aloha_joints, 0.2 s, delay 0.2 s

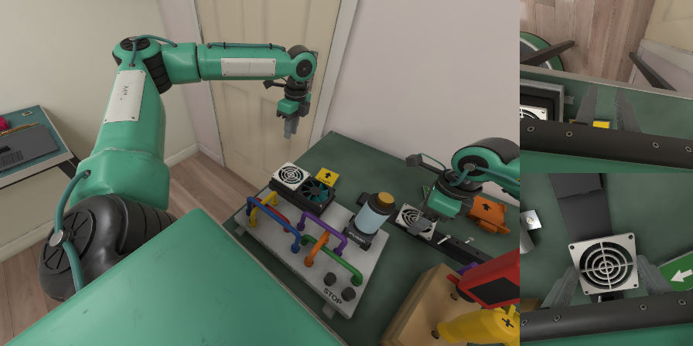R joints 101 25 -105 95 -81 79 -22, 595 -71 27, -1 0 -100, 100 -1 -1, 79. L joints 115 57 -111 100 103 -88 -49, 584 351 112, 0 0 -100, 100 2 0, 25. Torso joints 482. Base. Camera 115 56 474, 51 48 -72, 68 -73 0
[1.999, 0.993, -1.935, 1.747, 1.792, -1.533, -0.847, 0.22, 1.761, 0.433, -1.836, 1.653, -1.410, 1.376, -0.380, 0.72, 0.482, 0.000, 0.000, 0.000]

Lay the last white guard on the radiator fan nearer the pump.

[1.999, 0.994, -1.935, 1.746, 1.792, -1.532, -0.848, 0.22, 1.825, 0.370, -1.800, 1.610, -1.336, 1.432, -0.366, 0.68, 0.482, 0.000, 0.000, 0.000]
